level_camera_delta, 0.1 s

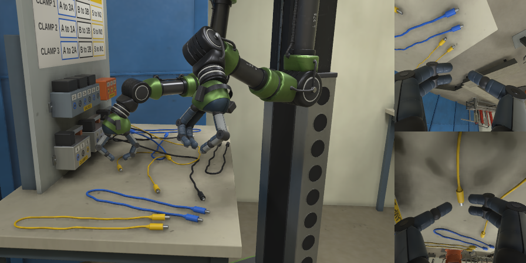R -249 373 1074, 7 98 -19, 93 0 36, 26, tips 0 -22 129, 12 22 131, -12 21 131. L 0 223 714, -28 94 -21, 67 3 -74, 26, tips 0 22 130, 12 -21 131, -12 -21 131. Base. Camera 405, 0 25 97, 100 -1 0

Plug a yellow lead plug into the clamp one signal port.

R500504500t500500500i500500499m500501500 L500500500500500500499t500500500i500500500m500500500 B500500500
